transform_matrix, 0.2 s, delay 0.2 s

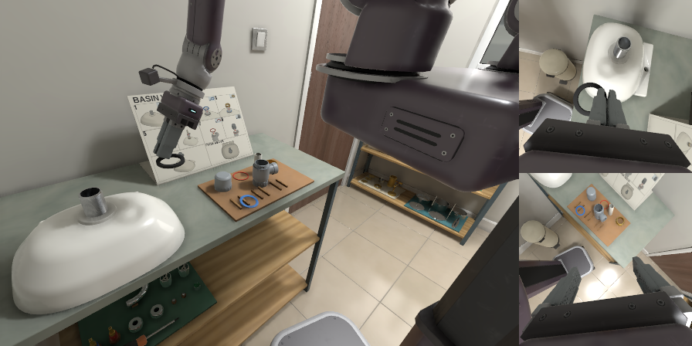R 318 -140 418, 26 35 -90, 94 -31 15, 94. L 331 440 227, -15 47 -87, 95 32 0, 7. Camera -181 443 458, 78 -37 -50, -39 -92 6
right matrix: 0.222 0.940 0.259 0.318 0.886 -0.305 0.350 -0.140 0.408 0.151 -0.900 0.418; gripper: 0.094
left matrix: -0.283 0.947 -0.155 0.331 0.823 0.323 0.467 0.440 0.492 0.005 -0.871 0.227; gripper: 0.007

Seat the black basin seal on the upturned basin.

right matrix: 0.222 0.940 0.260 0.318 0.886 -0.306 0.348 -0.138 0.406 0.153 -0.901 0.419
left matrix: -0.282 0.947 -0.152 0.323 0.820 0.320 0.475 0.541 0.499 0.009 -0.867 0.212; gripper: 0.000
